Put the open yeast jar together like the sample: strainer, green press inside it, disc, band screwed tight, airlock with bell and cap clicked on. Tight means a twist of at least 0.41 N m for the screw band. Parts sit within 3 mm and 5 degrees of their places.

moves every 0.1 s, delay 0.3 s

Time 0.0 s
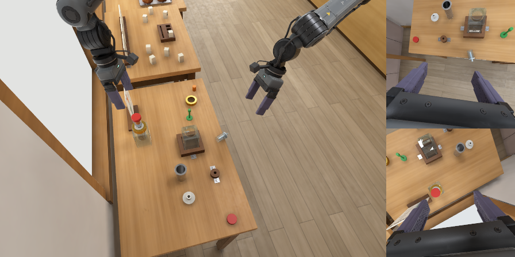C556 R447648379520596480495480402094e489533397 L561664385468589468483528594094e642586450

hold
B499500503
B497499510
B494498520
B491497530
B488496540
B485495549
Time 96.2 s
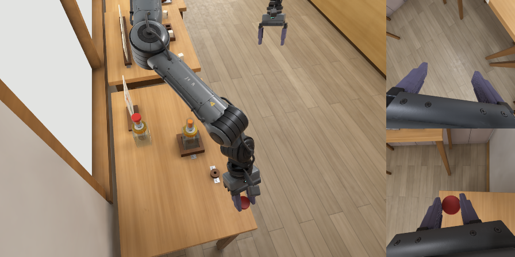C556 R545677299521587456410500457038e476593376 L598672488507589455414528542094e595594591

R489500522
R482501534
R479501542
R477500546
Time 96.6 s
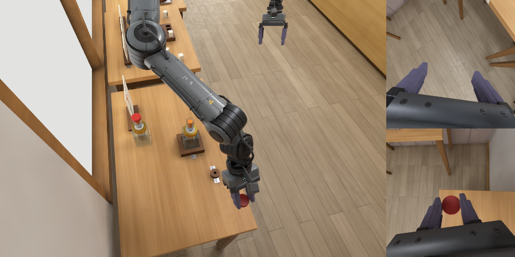C556 R544676301521587456410500457038e474592375 L598671488507589455414528542094e595594591

R477500548
R477501548501501500500
R476501548
R476501547
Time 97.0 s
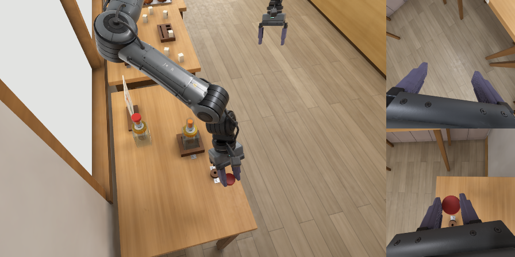C556 R534676320521587456410500457038e457586374 L598671488507589455414528542094e595594591

R476501548
R477501548
R477500547
R477501547
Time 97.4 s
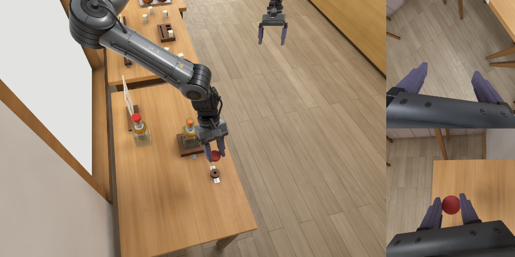C556 R523677341521587456409501458038e445577376 L598671488507589455414528542094e595594591

R477501547500501500500
R478501545
R480501542
R483503534
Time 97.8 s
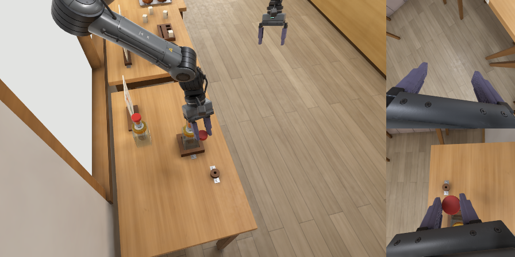C556 R513677362521587456409501458038e439569377 L598671488507589455414528542094e595594591

R487505526
R492508516
R496510507
hold
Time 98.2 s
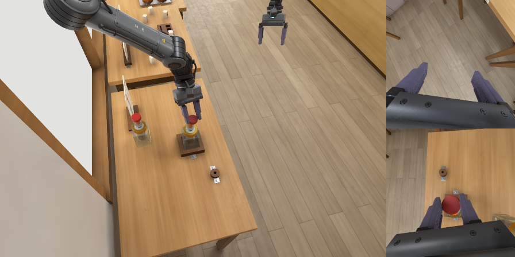C556 R504678379521587456409501459038e437566378 L598671488507589455414528542094e595594591

R500502500
hold
R500500500
R500500500
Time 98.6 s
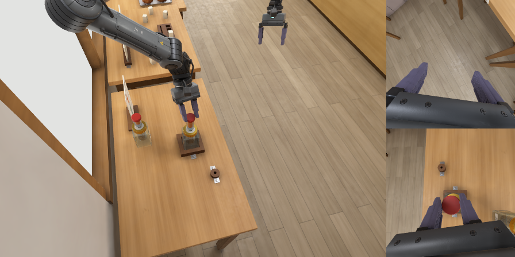C556 R503680382521587456409501459038e437568378 L598671488507589455414528542094e595594591

R500504500
R500509500
R501510500
R501507500
R500503500
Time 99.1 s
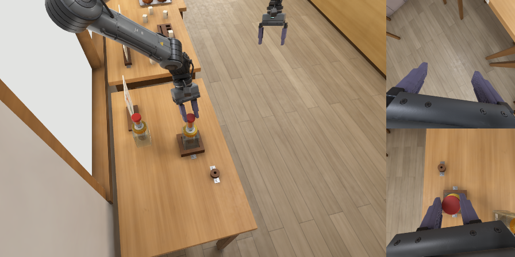C556 R503681382521587456409501459038e437569378 L598671488507589455414528542094e595594591

R500501500
hold
hold
R500503500
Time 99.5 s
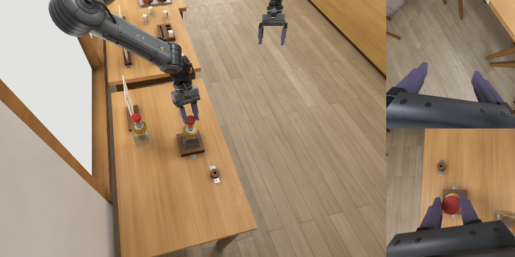C556 R503684382521587456409501459038e438571378 L598671488507589455414528542094e595594591

R500506500
R501507500
R501508500
R501511500500500501500
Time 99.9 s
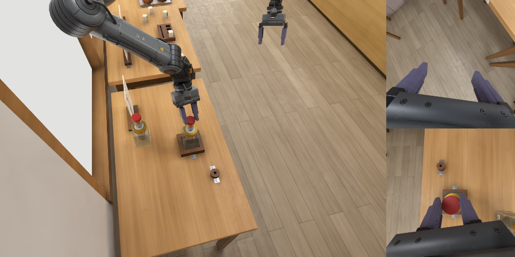C556 R503685382521587456409500459038e438571378 L598671488507589455414528542094e595594591

R501513500
hold
hold
hold
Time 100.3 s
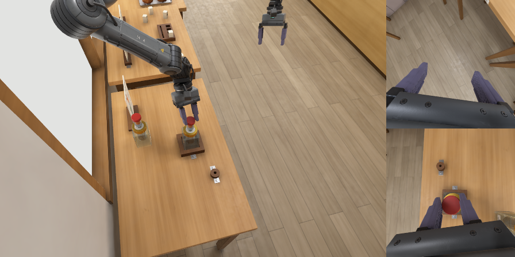C556 R503686382520587455409500459038e439572378 L598672487507589455414528542094e595594591

R500506501
R500501501501500500518
R501500500
R501500500
hold
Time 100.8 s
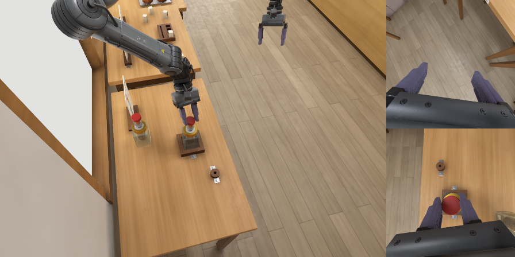C556 R503686382520587455409500459038e439573377 L598672487507589455414528542094e595594591

hold
hold
R500498500500500500538
R499491501
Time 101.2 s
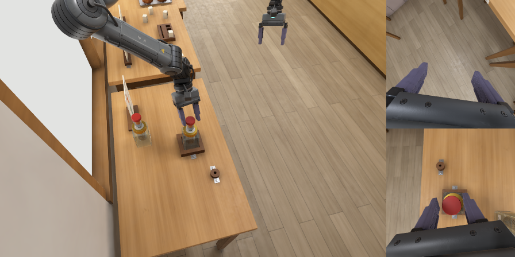C556 R503686382520587455409500459056e439572377 L598671488507589455414528542094e595594591

R497482501
R493475497
R488472492
R484472487e482464512
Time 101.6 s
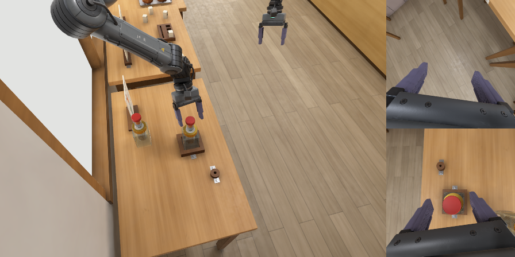C556 R503684382520587456409500459085e439571378 L598671488507589455414528542094e595594591

R483474485
R484477485
R486480487
R490485490
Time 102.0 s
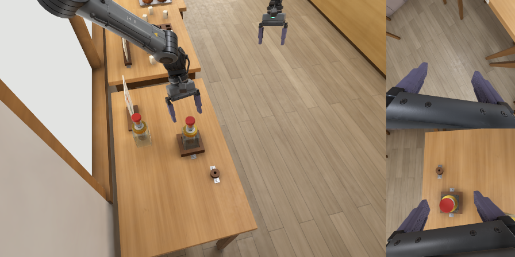C556 R498673379520587456409500459094e433558381 L598671488507589455414528542094e595594591

R493491494
R496496497
hold
hold
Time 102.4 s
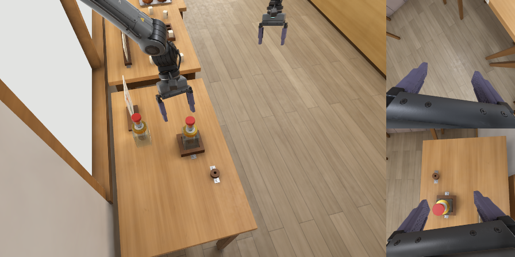C556 R492663373520587455409500459094e427544388 L598671488507589455414528542094e595594592

hold
hold
R500500500
hold
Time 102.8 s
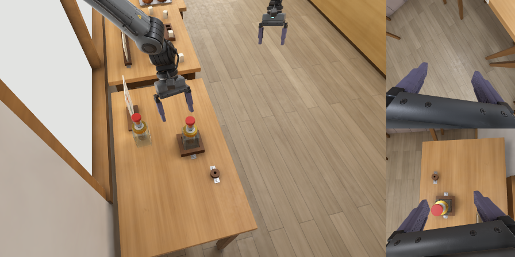C556 R491663373520587456409500459094e427544388 L598671488507589455414528542094e595594591

hold
hold
hold
hold
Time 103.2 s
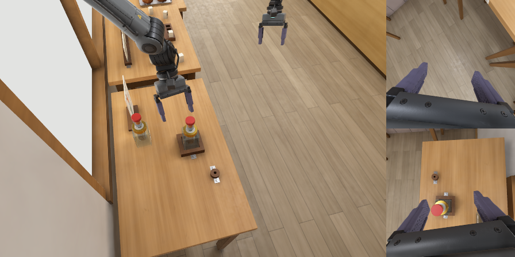C556 R491663373520587456409500459094e427544388 L598671488507589455414528542094e595594591

hold
hold
hold
hold
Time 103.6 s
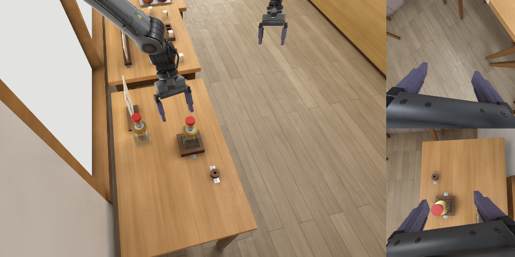C556 R491663373520587456409500459094e427544388 L598671488507589455414528542094e595594591

done
